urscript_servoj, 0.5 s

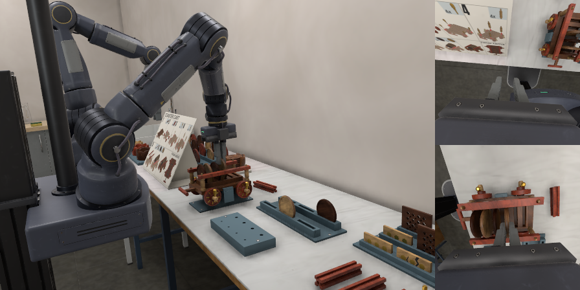R joints -12 53 27 92 -46 60 -28, 454 19 146, 1 0 -100, 100 0 1, 7. L joints 64 -10 59 119 -12 65 0, 319 264 292, 0 0 -100, -1 -100 0, 26. Torso joints 563. Base. Camera -44 -1048 440, 41 89 -20, 90 -43 -8
servoj([-0.2084, 0.9199, 0.4671, 1.6060, -0.8030, 1.0463, -0.4830]) # right
rq_move(239) # right
servoj([1.1095, -0.1814, 1.0296, 2.0720, -0.2134, 1.1398, -0.0046]) # left
rq_move(195) # left
set_torso([0.563])
set_base([0.000, 0.000, 0.0000])

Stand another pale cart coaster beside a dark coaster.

servoj([-0.2172, 0.9263, 0.4488, 1.6316, -0.8289, 1.0073, -0.4538]) # right
rq_move(255) # right
set_base([0.000, 0.000, 0.0002])
